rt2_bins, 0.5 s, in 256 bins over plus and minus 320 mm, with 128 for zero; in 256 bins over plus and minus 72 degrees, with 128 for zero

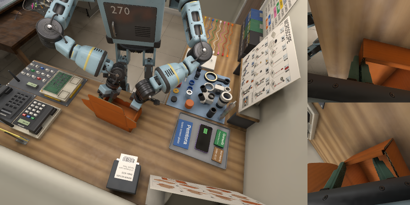R 471 -107 856, 44 -39 -81, -60 54 -59, 64. L 460 58 838, -10 -27 -96, 94 -35 0, 3. Base. Camera 907 141 1612, -53 2 -85, -7 100 7

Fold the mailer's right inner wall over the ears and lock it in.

0 127 126 128 128 128 157 116 128 128 128 128 128 128 254 128 128 128
